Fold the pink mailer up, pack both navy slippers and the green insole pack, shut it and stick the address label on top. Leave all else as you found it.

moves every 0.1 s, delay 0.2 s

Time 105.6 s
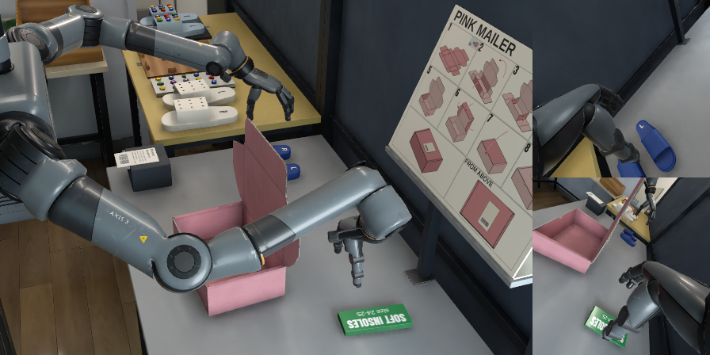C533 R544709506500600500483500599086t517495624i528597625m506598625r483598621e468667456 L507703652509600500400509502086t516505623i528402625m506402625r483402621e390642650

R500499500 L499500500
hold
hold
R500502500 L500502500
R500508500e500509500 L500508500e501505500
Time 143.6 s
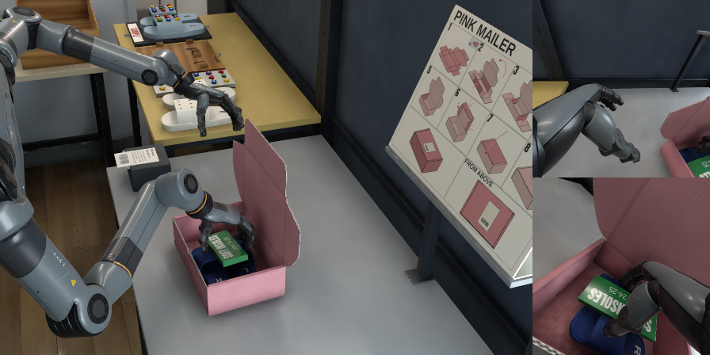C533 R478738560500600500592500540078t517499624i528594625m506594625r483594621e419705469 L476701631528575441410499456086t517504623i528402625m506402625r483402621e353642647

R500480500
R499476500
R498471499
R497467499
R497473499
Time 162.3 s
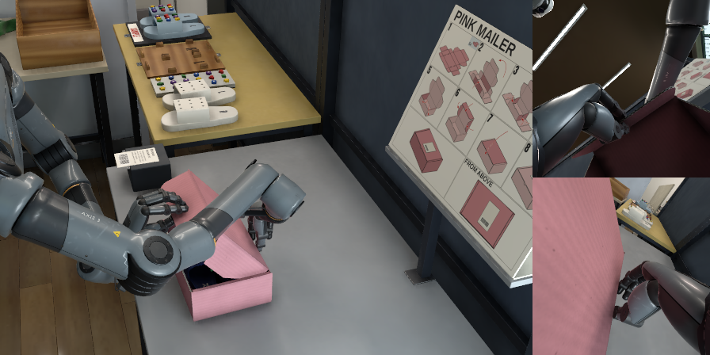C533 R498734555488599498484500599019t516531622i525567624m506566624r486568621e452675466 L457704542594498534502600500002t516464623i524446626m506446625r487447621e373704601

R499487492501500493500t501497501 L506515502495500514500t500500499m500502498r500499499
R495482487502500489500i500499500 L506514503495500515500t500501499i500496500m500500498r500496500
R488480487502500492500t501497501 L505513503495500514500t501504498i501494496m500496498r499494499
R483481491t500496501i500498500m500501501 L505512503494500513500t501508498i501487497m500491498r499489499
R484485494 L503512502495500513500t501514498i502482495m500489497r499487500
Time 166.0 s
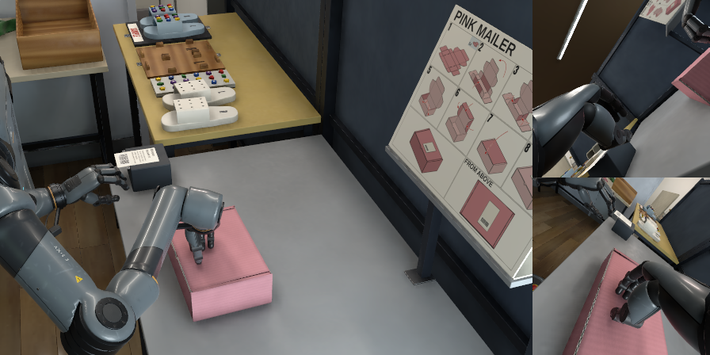C533 R464730540501600501486499599025t517525623i525567625m506567625r486568621e438679433 L408729603567554551447583482025t517474623i525432624m506432624r486432621e327668636

R501496499i500501500 L468505550504495499500
R504483499 L473507548504496499500
R518474497 L479508545504496500500
R531474494500499500500 L485508539503496500500
R540479492 L493505523
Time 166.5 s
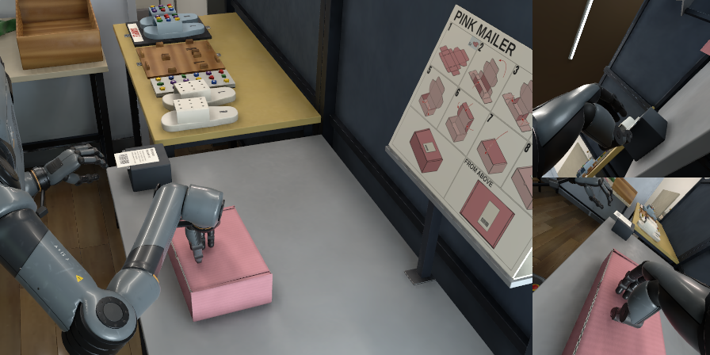C533 R465726539500600500486500599026t517526623i525568625m506568624r486568621e440676432 L391732631564550559449584484026t516475623i525432624m506432624r486432621e324655639

R545482491 L499502508
R547483490500499500500
R544484491
R527490495
hold
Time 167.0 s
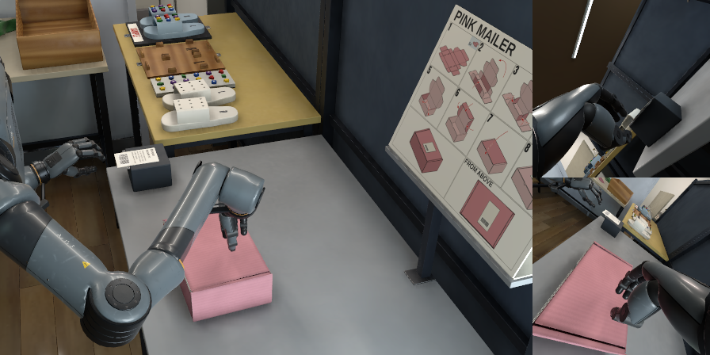C533 R490715533500600500484500599026t517526623i525568625m506568625r486568621e447670436 L389734639562548562450585484026t517475623i525432624m506432624r486432621e324654639

hold
hold
R500500499
hold
L506501502
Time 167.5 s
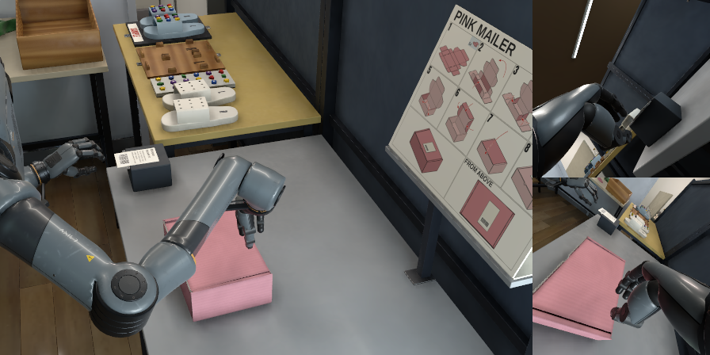C533 R492714533500600500484500599026t517526623i525568625m506568625r486568621e448669437 L389734639562548562450585484026t517475623i525432624m506432624r486432621e324654639

L517503506e508504503
L524503509
L523501508
L520500506
L518500506
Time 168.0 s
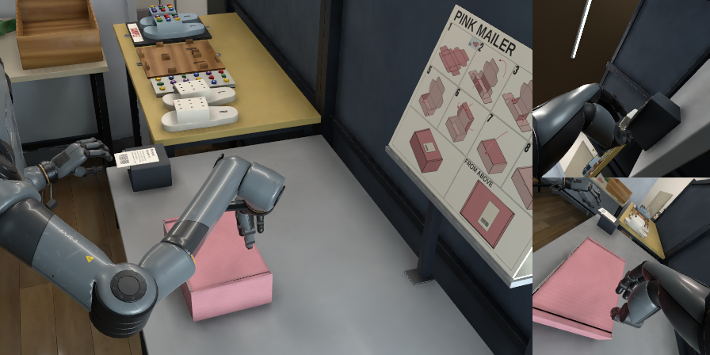C533 R492714533500600500484500599026t517526623i525568625m506568625r486568621e448669437 L397735642562548562450585484026t517475623i525432624m506432624r486432621e327656640

L514500505
hold
hold
hold
Lt500498500i500502500m500502500r500503500
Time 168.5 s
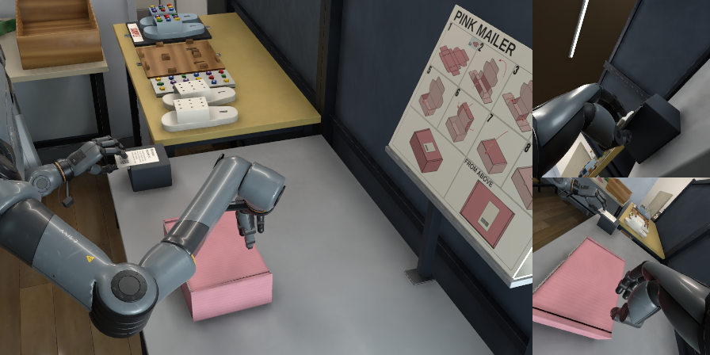C533 R492714533500600500484500599026t517526623i525568625m506568625r486568621e448669437 L403735644562548562450585484026t517475623i525432624m506432624r486432621e328657640

Lt500495500i500504500m500504500r500505500
Li500504500r500505500
Lt500496500i500504500m500504500r500505500
Lt500496500i500504500m500504500r500505500
Li500504500m500504500r500505500
Lt500496500i500505500m500504500r500506500
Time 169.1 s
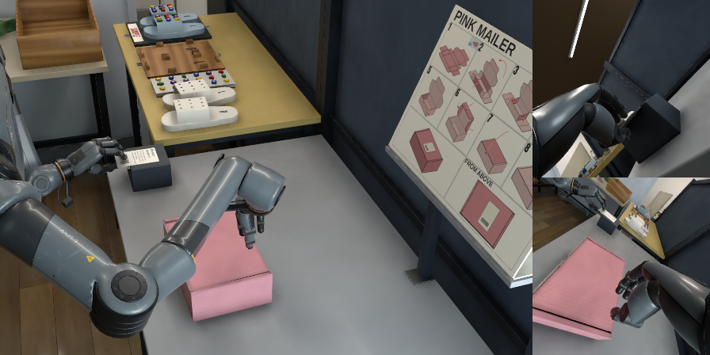C533 R492714533500600500484500599026t517526623i525568625m506568625r486568621e448669437 L403735644562548562450585484014t517469623i525438625m506438624r486439621e328657640

Lt500496500i500505500m500504500r501506500
Lt500496500i500505500m500504500r501506500
Lt500496500i500505500m500504500
Lt500498500i500500499m500504500
Lt500501500i500500499m500504500
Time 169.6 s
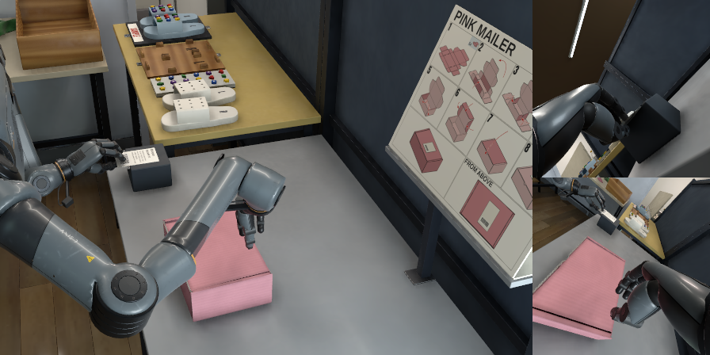C533 R492714533500600500484500599026t517526623i525568625m506568625r486568621e448669437 L403734644562548562450585484004t517464624i524443625m506444624r487447621e328657640

Lt500497499i500504499m500499500r500503500
Lt501492498i499508499m500500499
Lt501487496i499510498m500501499
Lt502486496i499510497
L501501500t502488496i499510496
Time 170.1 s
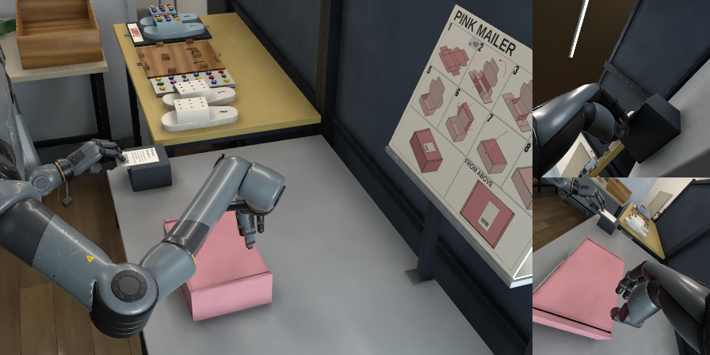C533 R492714533500600500484500599026t517526623i525568625m506568625r486568621e448669437 L403734644562548562450585484001t516463623i524444626m506446624r487450621e328657640

Li499511496m500502499
Lt502490497
hold
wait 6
L500501500
L499496499
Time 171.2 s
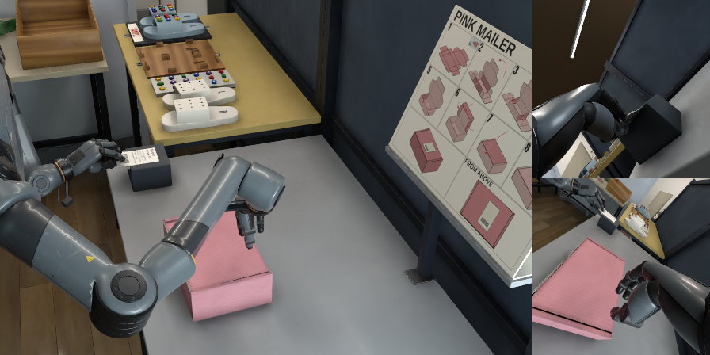C533 R492714533500600500484500599026t517526623i525568625m506568625r486568621e448669437 L403734644562548562450585484000t516460623i524444626m506446624r487451621e328657640

L496491498
L492487497
L488483495i499510496m500504498r500502500
L487481495
L487481496
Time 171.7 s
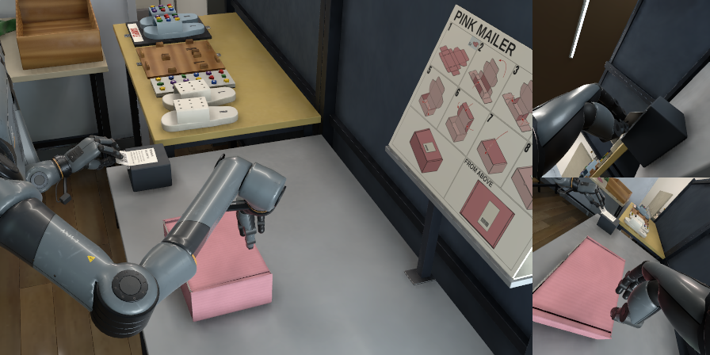C533 R492714533500600500484500599026t517526623i525568625m506568625r486568621e448669437 L400729642562549562449585484000t517459623i524447625m506446624r487451621e327651641

L485478495
L482474493t501490496i499507497m500505498
L486472487
L495473480501500499500
L513482471
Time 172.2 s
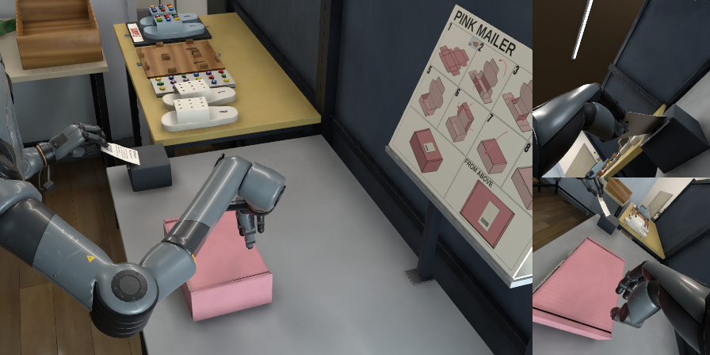C533 R492714533500600500484500599026t517526623i525568625m506568625r486568621e448669437 L392716639562549562449585484000t516460623i524448624m506447624r487453621e326637642

L529491465501499498500
L537495462
L537495462501500498500e505542498
L537495462
L537496461500500499500
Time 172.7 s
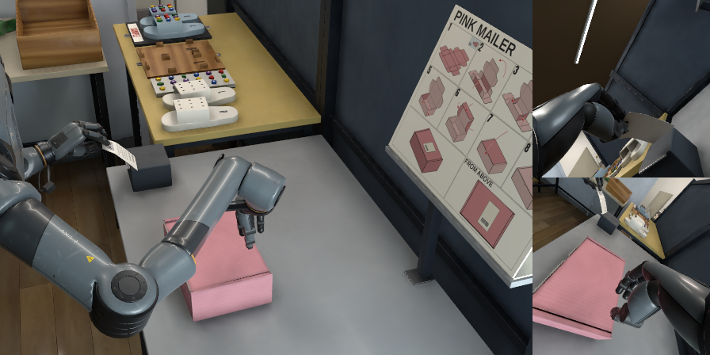C533 R492714533500600500484500599026t517526623i525568625m506568625r486568621e448669437 L405710620562546563452586485000t516460623i524448624m506447624r487453621e327650641

L538496461500500498500
L538496461
L537496462500501499500e524548482
L535497463501501499500e528544480
L533499466501500498500e528539478
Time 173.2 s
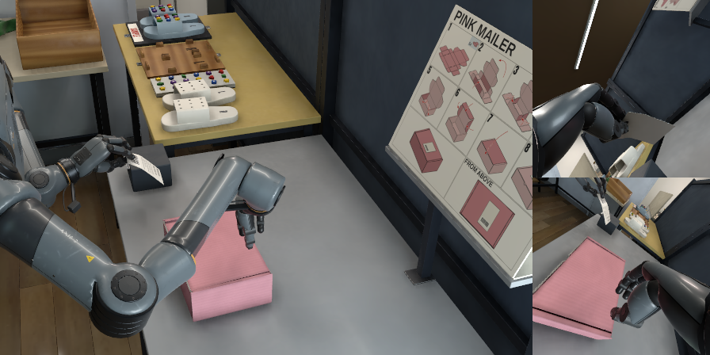C533 R492714533500600500484500599026t517526623i525568625m506568625r486568621e448669437 L422708601563544564454587485000t516460623i524448624m506447624r487453621e335678634

L529500469e527532477
L528501471e526527478
L527502471500501499500e526525477
L527502471e527523476
L528501471500500499500e527520474
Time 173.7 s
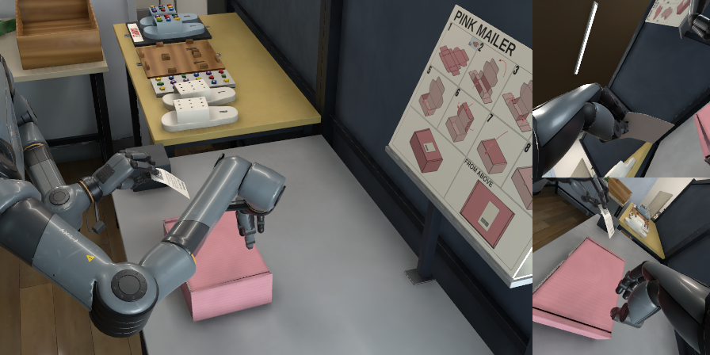C533 R492714533500600500484500599026t517526623i525568625m506568625r486568621e448669437 L440707581564542565456589486000t516460623i524448624m506447624r487453621e350696620

L528501472500500499500e528516473
L527502472500500499500e527513474
L527502471
L527501471500501499500
L527501471i500506498m500505497r500499500
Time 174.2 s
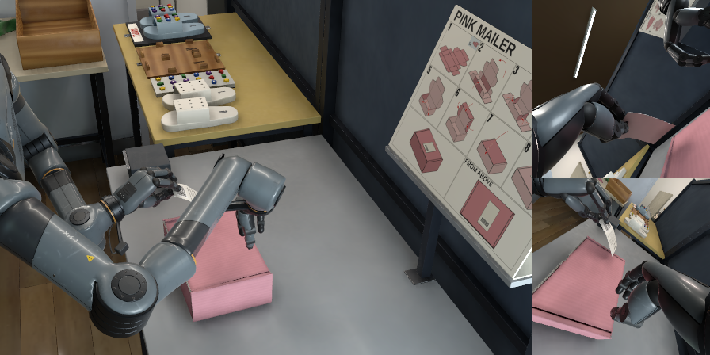C533 R492714533500600500484500599026t517526623i525568625m506568625r486568621e448669437 L453708567564540566458590486000t516460623i524448624m506447624r487453621e365705605

L527501471500500499500
L528501471500500499500
L526501473500500499500
L516501484
L505500495
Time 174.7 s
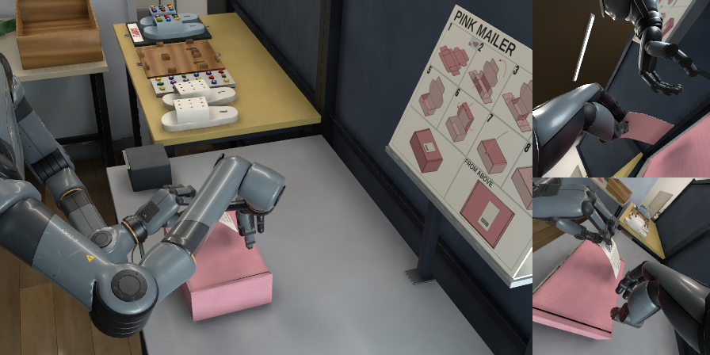C533 R492714533500600500484500599026t517526623i525568625m506568625r486568621e448669437 L468709550564539566460591486000t516460623i524448625m506447623r487452621e378707588

hold
hold
hold
hold
R493503512 L500509500
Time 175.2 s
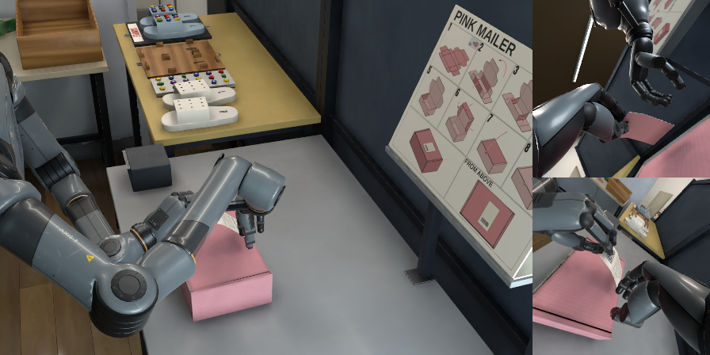C533 R492714533500600500484500599026t517526623i525568625m506568625r486568621e448669437 L470709548564539566460591486000t516460623i524448625m506447623r487452621e379707586

R485505526 L499517500
R481506532 L496519500500500499500e500500498
R481506531 L494519499501500497500
R483509528 L492518497502500496500
R484513525 L489517495502500496500t501491497r500501499
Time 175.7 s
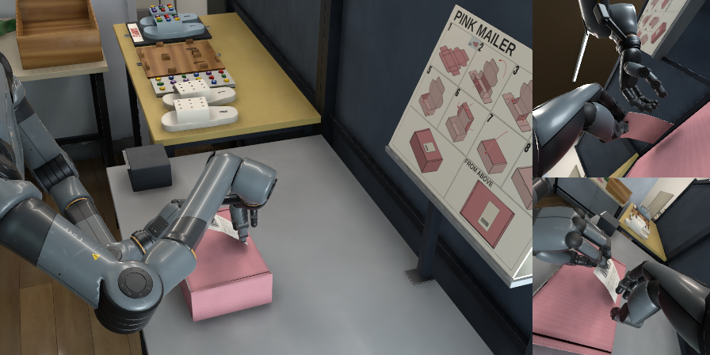C533 R486716544500600500484500599026t517526623i525568625m506568625r486568621e449672444 L469716548565538566461591486000t516460623i524448625m506447623r487452621e378707585

R488520514 L488516495501500496500
R493526505 L489515496501500497500
R497526500 L493509497r500499501
R499521499
R499517499
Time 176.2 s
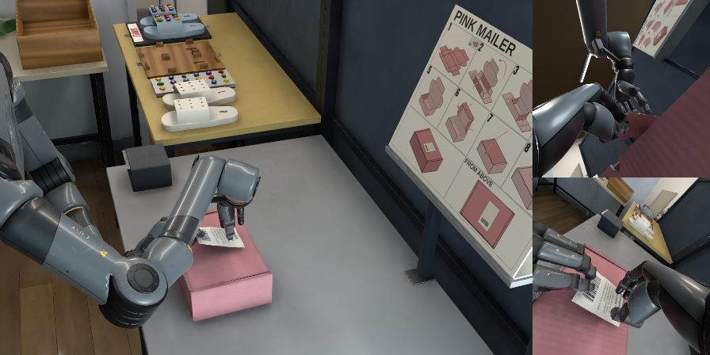C533 R481726552500600500484500599026t517526623i525568625m506568625r486568621e448677449 L464724546567531567468594489000t516460623i524448625m506447623r487453620e376708582

R500513500
R500513499
hold
hold
L501499500t500495499i500502499m500503499
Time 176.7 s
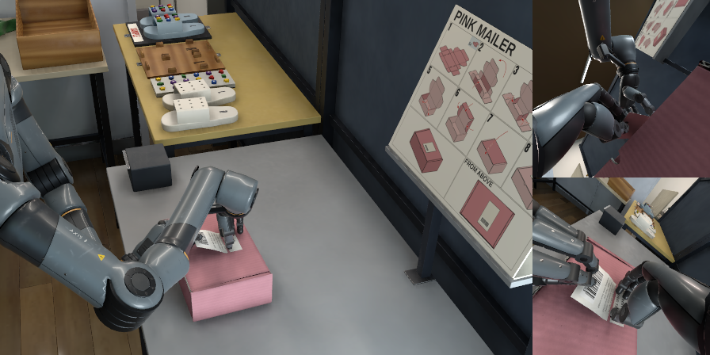C533 R480730552501600500484500599026t517525623i525568624m506568624r486568621e447678449 L464724545567531567468594489000t517460623i524448624m506447623r487452621e376708582

R500513498 L501498501t501500500i500501500m500501500
L502496501498500504500t500501500i500499500m500499500r500499500
Rt499502501m500501501 L502496501496500509500t500501500i500498500m500498500r500498500
Ri500501501 L502497501495500514500t500502500i500497500m500497500r500497500
L502498501494500517500t499502499i500496500m500497500r500496500
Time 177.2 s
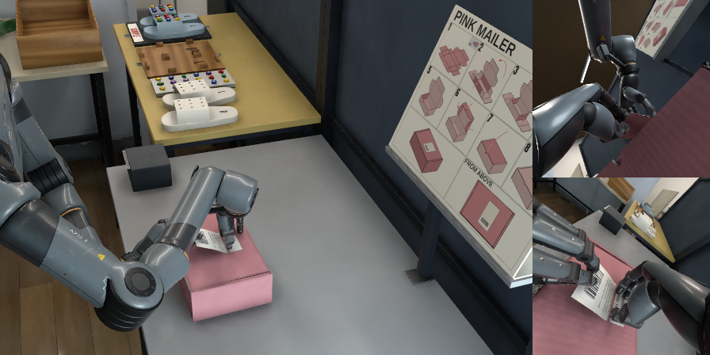C533 R480730552501600500484500599026t517525623i525568624m506568624r486568621e447678450 L464723545566535566464592487000t517463624i524448624m506447624r487452621e375708583

Rt499502500 L502499501493500517500t499509499i501489500m500491500r499486501
L502499501493500517500t499512499i501488500m500490501r498482501
L502499501493500518500t499512499r499487500
Rm500502500 L500499500493500518500t498509500m500496501
L498499498494500515500m500498500r500499499e497502495
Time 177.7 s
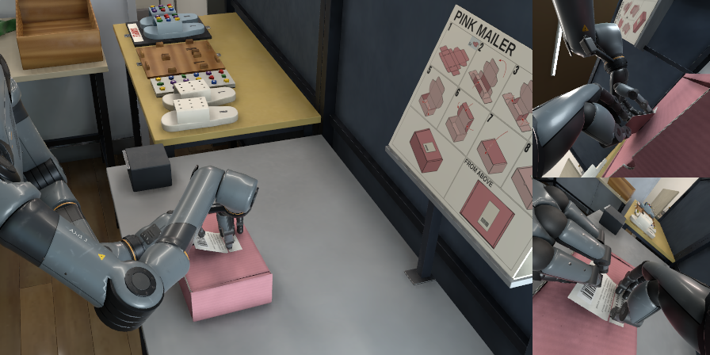C533 R480730552501600500484500599026t517525624i525567625m506567625r486568621e447678450 L464724546551560561438575478020t518472623i525436624m506436624r486436622e371709583

L495500497496500512500t496506500
Rt499503499 L492500496498500507500
Ri500502500 L489499494t496503500
L486498495500500499500t500496500
Rm500500501 L481497495501500497500t501494501
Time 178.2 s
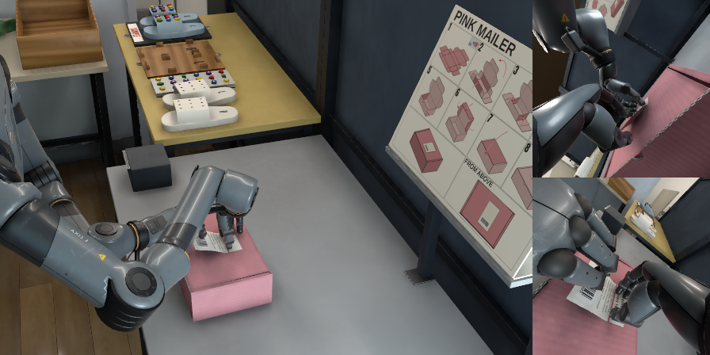C533 R480730552501600500484500599027t517525624i525567625m506569625r486568621e447679449 L461724545537573557424559473029t516479623i525433624m506433624r486433621e368710581

Ri500502501 L474494500502500496500
L469490507502500495500
Rm500499501 L466488511502500494500e470501514
Rt499504500 L468489512502500494500e468500512
L481493508502499496500
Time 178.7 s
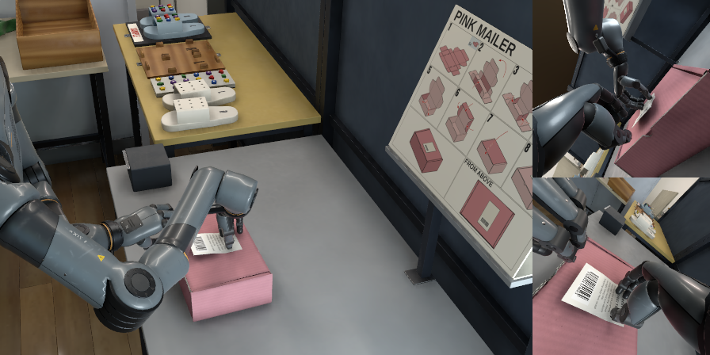C533 R480730552501600501484499599027t517525623i525567625m506569625r486568621e447679449 L447720545543569558429566475024t516474624i525433624m506433624r486433621e358711586

hold
Ri500503500 L503501501
Rm500499500
Ri500503500
Rt499504499
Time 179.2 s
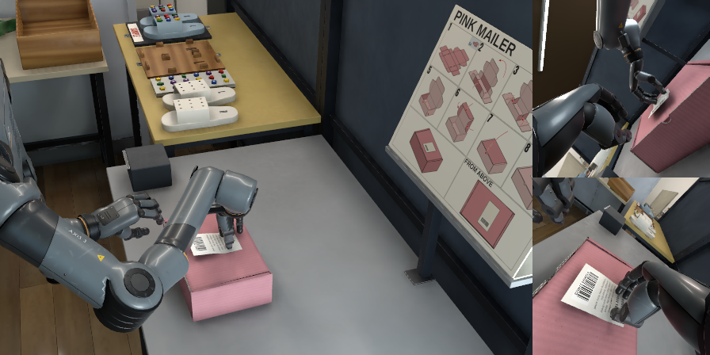C533 R480730552501600501484500599027t517525624i525568625m506569625r486568621e447679449 L440717547546566560432570476023t516473624i525433624m506433624r486433621e353711588

L503501502
Rt499505499 L505502502
hold
Ri500501501
hold
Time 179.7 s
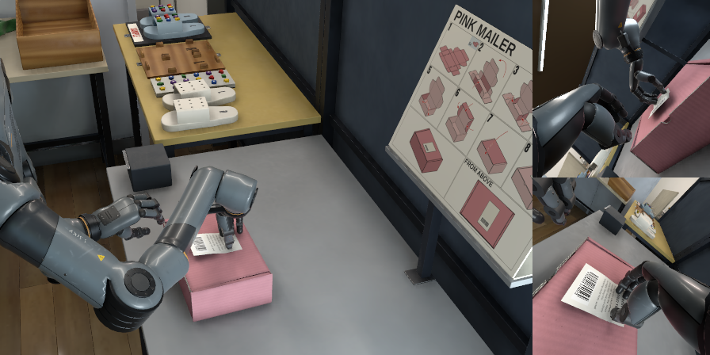C533 R480730552501600500484500599027t517525623i526569624m506569625r486568621e447679449 L440717548546565560432570476023t516473624i525433624m506433624r486433621e353711588

hold
R501504498 L495496516
R500495498m500499500 L488492531
R492490496t501500500 L484489537
R482488493t501497501i500499500 L482488535
R477497489i500498500m500501500 L481488533
